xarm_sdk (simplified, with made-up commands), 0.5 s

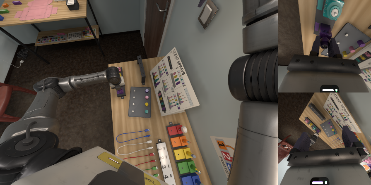R 641 44 591, 22 10 -97, 0 -99 -10, 94. L 415 275 115, 0 0 -100, 62 -78 0, 27. Base. Head 24 69. Camera 211 23 750, 33 15 -93, 40 -91 0
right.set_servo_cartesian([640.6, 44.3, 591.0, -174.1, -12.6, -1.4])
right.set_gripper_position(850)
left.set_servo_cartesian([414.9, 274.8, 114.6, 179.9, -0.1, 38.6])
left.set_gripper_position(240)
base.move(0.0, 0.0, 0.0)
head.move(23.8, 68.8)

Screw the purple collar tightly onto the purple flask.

right.set_servo_cartesian([640.4, 44.1, 591.1, -174.1, -12.6, -1.4])
left.set_servo_cartesian([414.3, 274.5, 112.3, 180.0, -0.1, -23.8])
left.set_gripper_position(3)
base.move(-0.2, -0.1, 0.0)
